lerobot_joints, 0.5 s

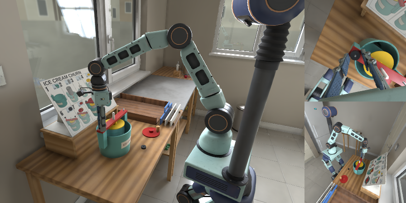R joints -5 29 22 91 -12 62 152, 519 184 213, 0 0 -100, 85 -53 0, 38. Torso joints 312. Base. Camera -73 742 687, 46 -79 -40, -86 -51 4
{"j1.pos": -4.9, "j2.pos": 29.1, "j3.pos": 21.5, "j4.pos": 90.8, "j5.pos": -11.7, "j6.pos": 62.1, "j7.pos": 151.5, "grip.pos": 28, "t1.pos": 312.1, "forward.pos": 0.0, "left.pos": 0.0, "turn_left.pos": 0.0}

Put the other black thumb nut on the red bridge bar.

{"j1.pos": -4.8, "j2.pos": 27.5, "j3.pos": 21.6, "j4.pos": 89.1, "j5.pos": -10.9, "j6.pos": 65.1, "j7.pos": 150.7, "grip.pos": 28, "t1.pos": 312.2, "forward.pos": -0.1, "left.pos": -0.2, "turn_left.pos": 0.0}
